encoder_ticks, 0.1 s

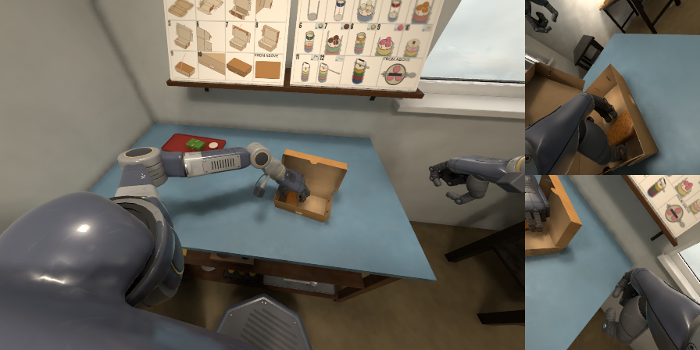R joints 59 90 -72 89 90 -71 -9, 551 -252 212, 5 -7 -100, 79 61 0, 10, tips 17 29 106, 18 65 108, 6 43 74, -10 40 66, -21 39 59. L joints 51 74 -98 93 94 -45 -49, 498 108 24, 20 -3 -98, -18 98 -7, 49, tips 15 -13 125, 24 -78 125, 6 -77 126, -10 -40 66, -22 -39 59. Torso joints 514. Base. Head 27 48. Camera 104 35 574, 60 30 -74, 45 -89 0
2721,3070,1231,3060,3074,1244,1942,10,17,29,106,18,65,108,6,43,74,-10,40,66,-21,39,59,2633,2885,936,3105,3121,1530,1489,49,15,-13,125,24,-78,125,6,-77,126,-10,-40,66,-22,-39,59,514,0,0,2048,2354,2593

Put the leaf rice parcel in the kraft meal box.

2721,3070,1231,3061,3074,1243,1942,10,18,30,106,17,64,107,6,43,74,-10,40,66,-21,39,59,2649,2914,953,3147,3126,1514,1524,48,15,-14,125,24,-80,125,6,-80,126,-10,-40,66,-21,-39,59,514,0,0,2048,2353,2593
